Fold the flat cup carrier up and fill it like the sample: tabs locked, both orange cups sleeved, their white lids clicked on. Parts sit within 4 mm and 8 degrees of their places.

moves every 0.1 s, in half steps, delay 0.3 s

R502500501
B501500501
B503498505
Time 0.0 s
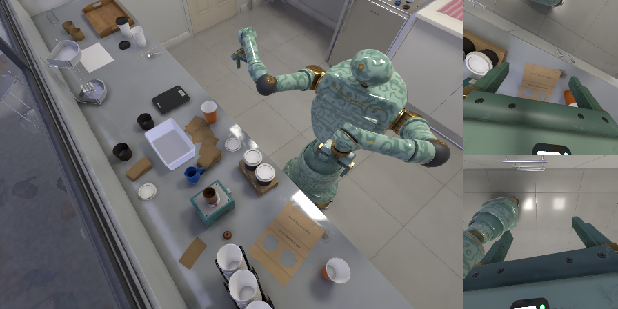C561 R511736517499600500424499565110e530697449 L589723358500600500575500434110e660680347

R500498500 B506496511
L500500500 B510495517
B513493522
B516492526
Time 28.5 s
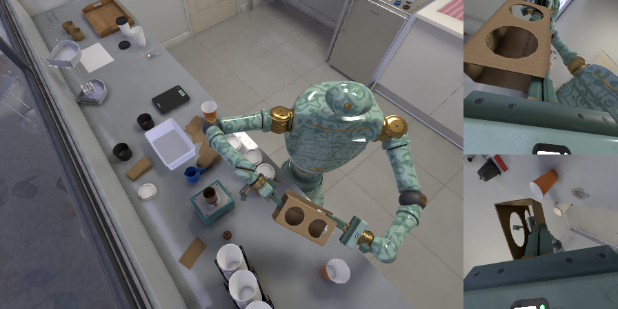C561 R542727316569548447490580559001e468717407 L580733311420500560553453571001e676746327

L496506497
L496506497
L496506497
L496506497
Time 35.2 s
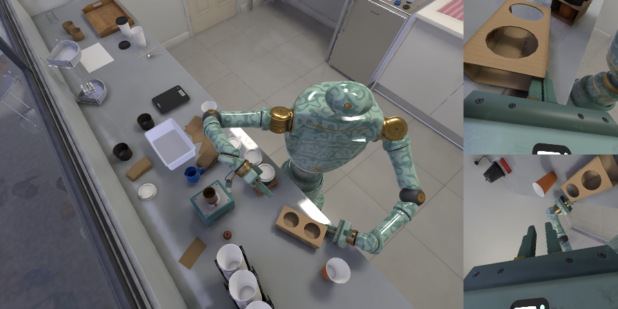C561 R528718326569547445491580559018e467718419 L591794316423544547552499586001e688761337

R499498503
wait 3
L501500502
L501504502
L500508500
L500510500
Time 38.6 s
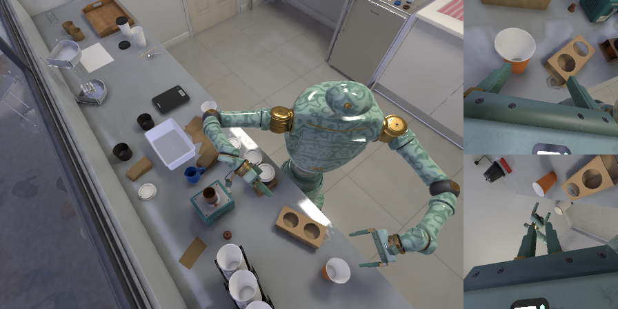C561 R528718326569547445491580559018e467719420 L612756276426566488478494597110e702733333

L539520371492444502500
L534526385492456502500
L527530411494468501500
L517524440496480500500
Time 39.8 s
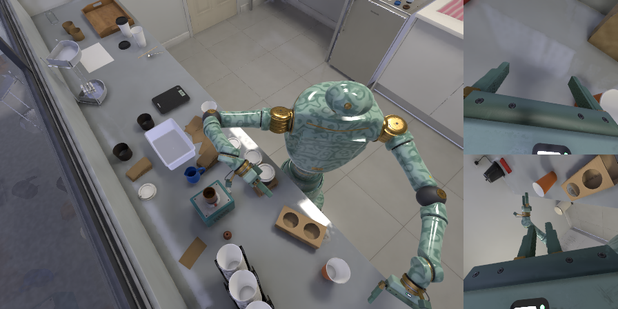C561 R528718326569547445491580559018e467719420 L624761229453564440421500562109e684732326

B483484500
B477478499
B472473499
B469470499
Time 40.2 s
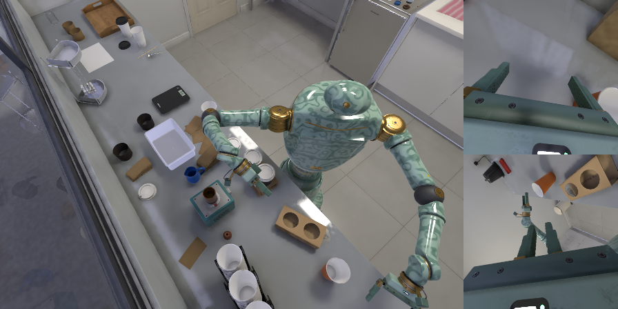C561 R526718328569548446491580559018e465719422 L622762232452564440421499562109e683732328

B467468499
B466467499
B467468499
B471472499
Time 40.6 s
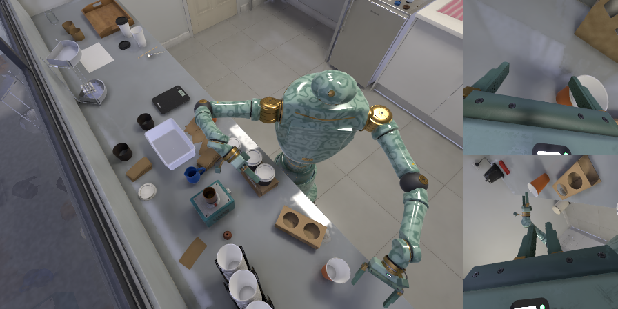C561 R514718345569548445492580559018e453719439 L610761248452564440422500562109e670732345

B475476499
B481482500
B488488500
B494494500
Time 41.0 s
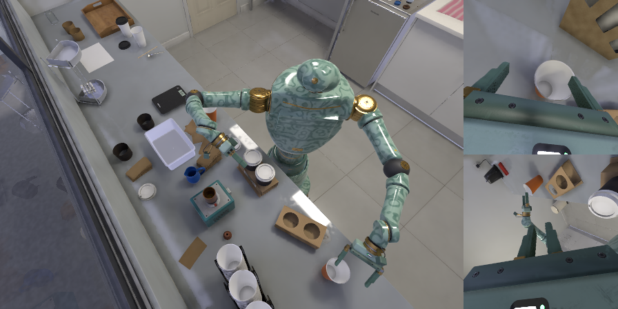C561 R503718360569547445492580559018e443719454 L599761263452564440422500562109e660732359

hold
hold
hold
hold
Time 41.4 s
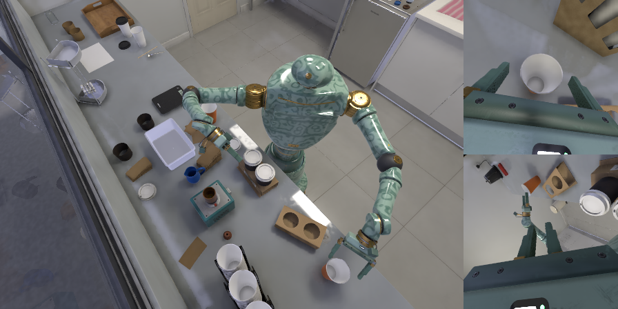C561 R500718364569547445492580559018e440719458 L596761267452564440422500562109e657732363

hold
hold
hold
R480506519502502504526 L521484498
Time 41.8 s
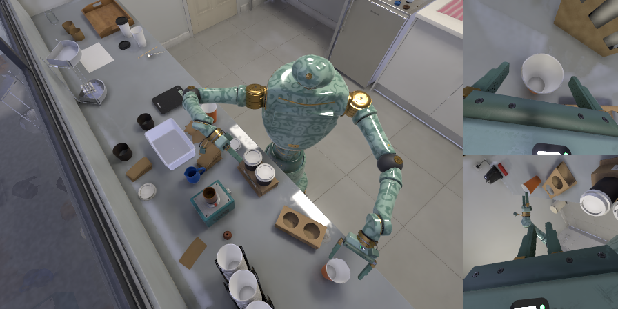C561 R500718364569547445492580559018e440719458 L596761267452564440422500562109e657732363

R455516539505504506500 L545470495
R430524560510506511500 L576466491
R413532573513506513500 L597476487
R403536578518508518500 L606498484
R396538582520512521500 L601518487
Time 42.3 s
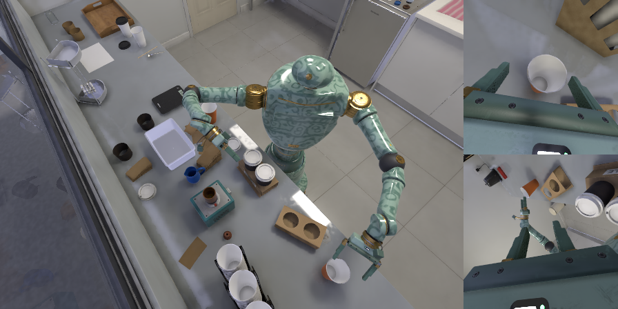C561 R496719367567550445491579561044e440720462 L601758266452564440422500562109e659731363

R395540584521514523500e517516561 L576528491
R394542587523514524500e519514555 L551528494
R393542585525514528500e519508551 L523516497
R390542584524516530500e520500548
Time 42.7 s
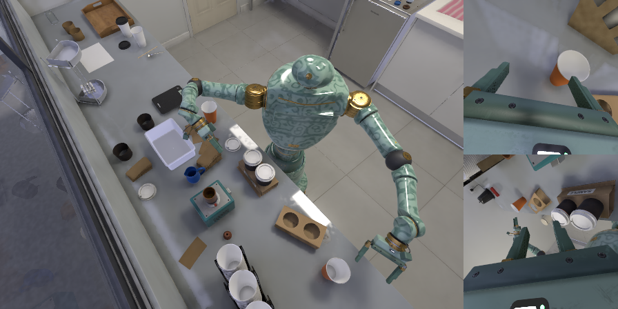C561 R473728385554566447486569571044e444724482 L624758262452564440422500562109e667731366

R391540586524518530500e520498544 L500500500
R389540587527520531500e520494539 L501500502
R389540587525520532500e520496535
R390540584523520533500e519500533
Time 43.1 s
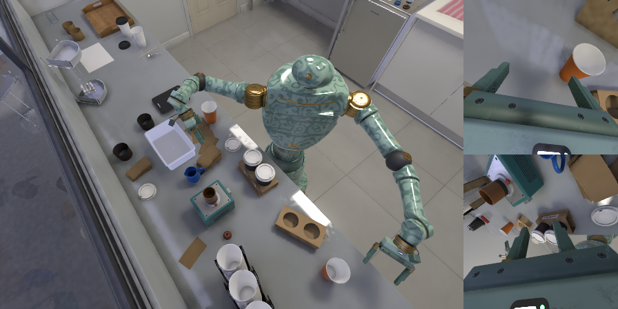C561 R450737403534582454483553583044e449725492 L628761262452564440422500562109e666731366

R389538587523522533500e516504528
R388538590524522535500e517510525
R390540589522522534500e513518518
R390538584522522534500e512526514
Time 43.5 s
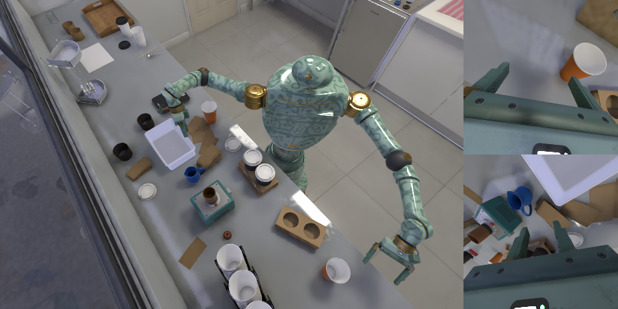C561 R429744419512593465485537592044e452725498 L629762262452564440422499562109e667731366

R390536584519520533500e510530511
R390540589519520533500e508536507
R391540586516518532500e507540501 Le499500498
R392540584515518530500e504538496
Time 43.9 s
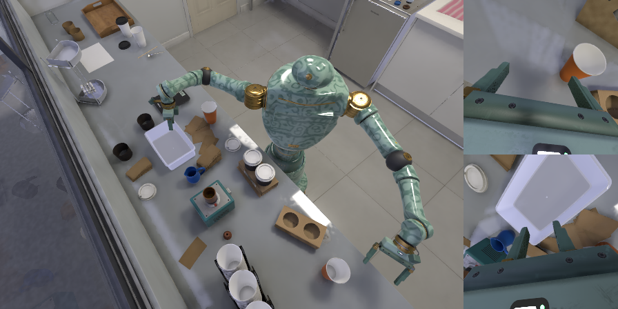C561 R403754439482597482495518598044e455730502 L629761262452564440422500562109e667731366

R394544583514516529500e504534494
R396546579513514527500e502530490
R401546575511512526500e494526483
R411546563509510522500
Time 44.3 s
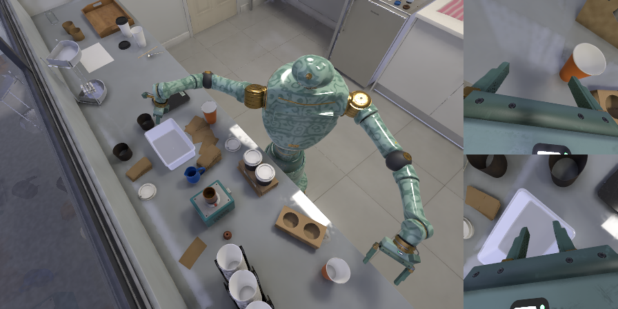C561 R383761455462592495505508600044e456736502 L628761262452564440422500562109e667731366

R431542546506508517500
R454534530505504511500
R476518514504502507500
hold
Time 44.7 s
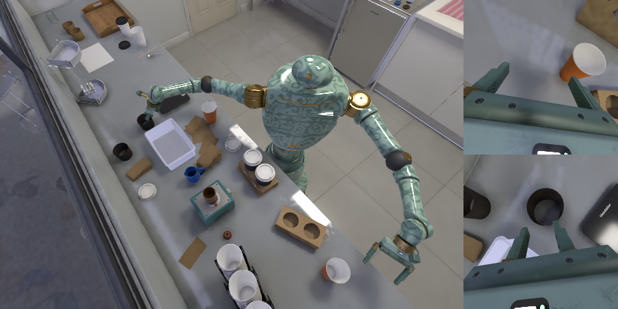C561 R360773472447584506514501599044e454741498 L628761262452564440422500562109e667732366

hold
hold
R487516497
R477532494498500501500
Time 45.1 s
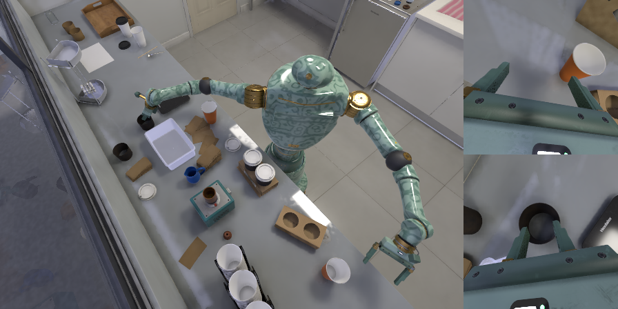C561 R356776475444582509515500599044e454741497 L628761262452564440422500562109e667732366

R476538496
R482534500
R490520503
hold
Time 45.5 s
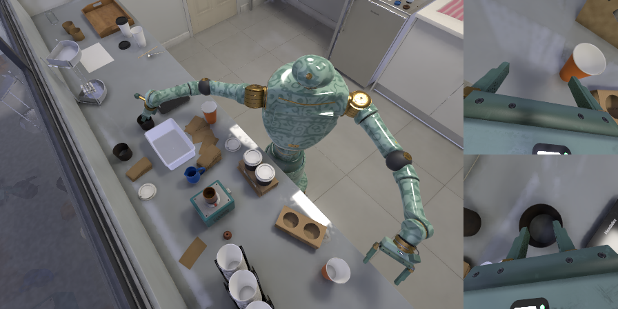C561 R352781474443582508515500599044e452741493 L628761262452564440422500562109e667732366

hold
hold
R500500500500500500522
hold
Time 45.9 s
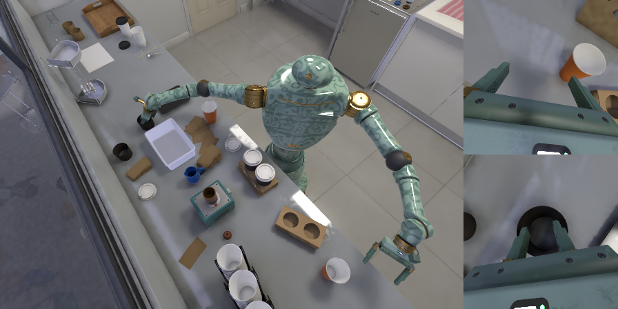C561 R351784474443582508515500599044e451741492 L628761262452564440422500562109e667732366

hold
hold
hold
hold
R503494501 L496498502
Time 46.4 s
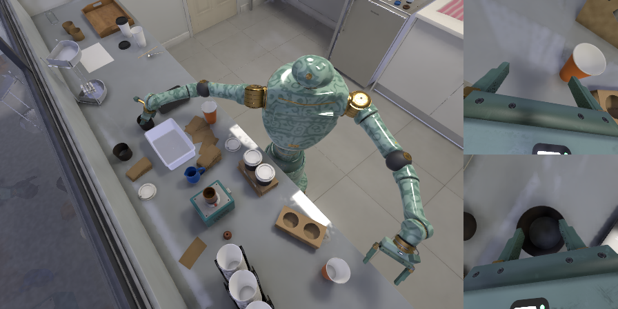C561 R350785474443582508515500599065e451741492 L628761262452564440422500562109e667732366

R503470501 L479490508
R504444496500498500500 L461482515
R520420481500492500500e504490512 L437474523
R538404465500486500500e509496518 L420472527
R554400452500482500500e511494521 L410478525
R565404443500480500500e510492520 L413490519
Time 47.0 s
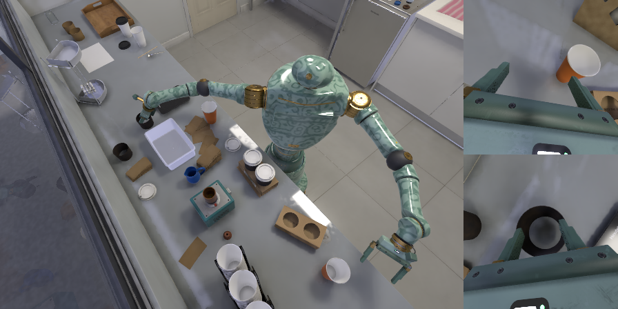C561 R352776473443582508514500599065e451739494 L623759264452564440422500562109e668731366

R572410434500478500500e507492514 L425504506
R578414429502474499500e502486508 L440516497
R584422426502472499500e502484508 L457524490
R589432424500472500500e501484506 L471528488
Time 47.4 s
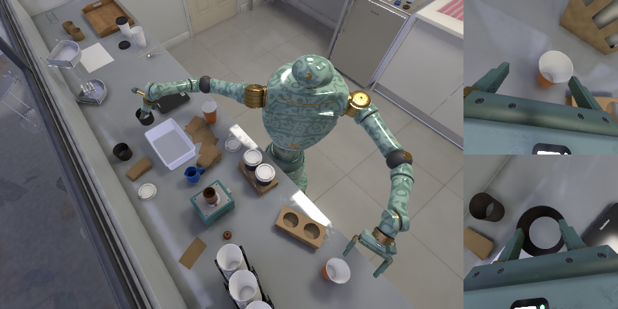C561 R362758464442582501502501600064e453738497 L606755269452564440422500562109e665730365

R594444419499470498500e496478500 L487518491
R596452416499468498500e493474499
R599462412499466498500e490480494
R603468410499464498500e488478486 Le500500500
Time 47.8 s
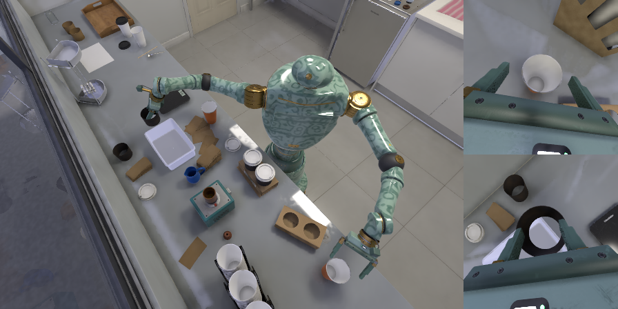C561 R382740447443581489480500598065e454734499 L596761266452564440422500562109e656732363

R603474410501464497500e486478480 L500500500
R603480410501464497500e482478473
R604484409499462498500e480478465
R606486408499462498500e477482458
